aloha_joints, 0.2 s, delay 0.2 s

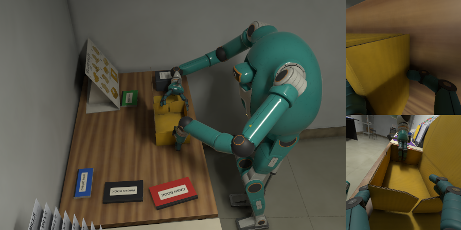R joints 30 43 -28 79 121 -61 -18, 463 -137 66, 12 94 -32, 95 -2 31, 118, tips 0 -68 146, 12 62 147, -12 73 144. L joints 52 47 -59 94 73 -53 -43, 477 90 15, 17 -48 -86, 8 88 -48, 17, tips 0 15 128, 12 -25 130, -12 -15 131. Torso joints 482. Base. Camera 567 1420 1238, -4 -78 -62, -100 8 -3
[0.916, 0.823, -1.035, 1.637, 1.280, -0.920, -0.755, 0.14, 0.000, 0.015, 0.128, 0.012, -0.025, 0.130, -0.012, -0.015, 0.131, 0.515, 0.751, -0.487, 1.374, 2.114, -1.072, -0.313, 0.94, 0.000, -0.068, 0.146, 0.012, 0.062, 0.147, -0.012, 0.073, 0.144, 0.482, 0.000, 0.000, 0.000]

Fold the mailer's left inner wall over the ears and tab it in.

[0.928, 0.825, -1.036, 1.649, 1.254, -0.936, -0.731, 0.10, 0.000, 0.014, 0.128, 0.012, -0.019, 0.130, -0.012, -0.012, 0.130, 0.518, 0.754, -0.481, 1.382, 2.111, -1.071, -0.308, 0.82, 0.000, -0.067, 0.146, 0.012, 0.063, 0.147, -0.012, 0.064, 0.147, 0.481, 0.000, 0.000, 0.000]
